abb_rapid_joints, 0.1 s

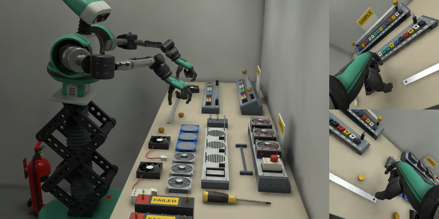R joints 100 53 -98 117 54 -69 72, 517 -144 954, 1 1 -100, 100 -1 1, 44, tips 15 5 125, 15 84 118, 6 43 74, -10 40 66, -21 39 59. L joints 76 69 -72 116 56 -66 49, 525 256 955, 1 0 -100, -100 2 -1, 42, tips 15 -5 123, 16 -80 113, 6 -44 74, -10 -40 66, -21 -39 60. Torso joints 257. Base. Camera 647 -1953 1509, -10 95 -31, 99 11 -1
T_ROB_R: MoveAbsJ [99.6,53.4,-98.2,117.0,53.8,-69.4,72.5], vmax, fine, tool0;
T_ROB_R: g_MoveTo 43.8;
T_ROB_R: Set_thumb [15.1,5.0,125.5];
T_ROB_R: Set_index [15.4,84.2,118.5];
T_ROB_R: Set_middle [6.1,43.2,73.9];
T_ROB_R: Set_ring [-9.5,39.9,65.6];
T_ROB_R: Set_little [-21.0,39.3,59.2];
T_ROB_L: MoveAbsJ [76.2,69.1,-71.7,115.5,55.8,-66.4,49.3], vmax, fine, tool0;
T_ROB_L: g_MoveTo 42.0;
T_ROB_L: Set_thumb [15.1,-4.9,123.0];
T_ROB_L: Set_index [15.7,-80.1,112.7];
T_ROB_L: Set_middle [6.5,-43.6,74.0];
T_ROB_L: Set_ring [-9.8,-40.2,66.0];
T_ROB_L: Set_little [-21.2,-39.2,59.6];
Set_torso [256.6];
Set_base [0.0,0.0,0.0];

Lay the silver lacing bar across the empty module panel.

T_ROB_R: MoveAbsJ [98.5,55.7,-98.8,119.6,51.9,-69.2,73.7], vmax, fine, tool0;
T_ROB_R: g_MoveTo 39.1;
T_ROB_R: Set_thumb [15.1,6.3,121.1];
T_ROB_R: Set_index [16.5,73.4,107.6];
T_ROB_R: Set_middle [6.2,43.4,73.9];
T_ROB_R: Set_ring [-9.6,40.0,65.2];
T_ROB_R: Set_little [-20.7,39.3,59.2];
T_ROB_L: MoveAbsJ [74.9,69.5,-72.3,117.6,53.8,-66.1,51.6], vmax, fine, tool0;
T_ROB_L: g_MoveTo 27.8;
T_ROB_L: Set_thumb [16.1,-16.0,107.1];
T_ROB_L: Set_index [16.6,-71.0,108.1];
T_ROB_L: Set_middle [6.5,-43.7,74.2];
T_ROB_L: Set_ring [-9.8,-40.2,65.5];
T_ROB_L: Set_little [-20.7,-39.1,59.1];
Set_base [0.0,-0.1,0.0];
